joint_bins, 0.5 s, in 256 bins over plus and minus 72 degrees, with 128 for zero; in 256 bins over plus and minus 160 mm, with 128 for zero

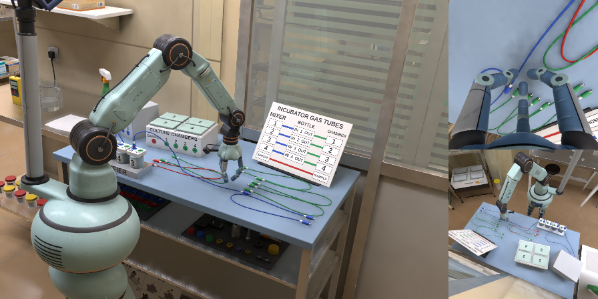R joints 28 37 102 3 37 -35, 442 -243 52, -1 0 -100, 100 8 -1, 18, tips 0 -17 146, 14 8 146, -15 8 146. Torso joints 313. Base. Camera -963 -968 897, 80 43 -42, 49 -87 5

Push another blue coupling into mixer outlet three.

129 129 127 129 128 126 36 128 128 128 128 128 128 128 128 128 128 128 128 128
